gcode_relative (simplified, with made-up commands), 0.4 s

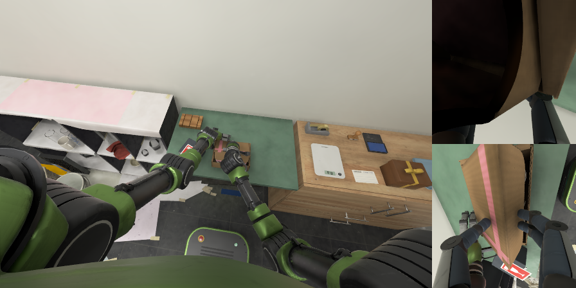R 555 -4 134, 35 1 -94, -94 -3 -35, 45, tips 0 -32 145, 12 31 147, -12 31 147. L 706 36 61, 40 -62 -67, 46 77 -44, 3, tips 0 10 145, 12 -9 147, -12 -9 147. Base. Camera 100 11 984, 51 8 -86, 15 -99 0

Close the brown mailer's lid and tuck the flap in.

T1 G91 G1 X3.4 Y-0.3 Z-3.0 A0.2 B1.4 C0.0 S43.1
T2 G91 G1 X0.0 Y0.0 Z0.0 A0.0 B0.0 C0.0 S4.8
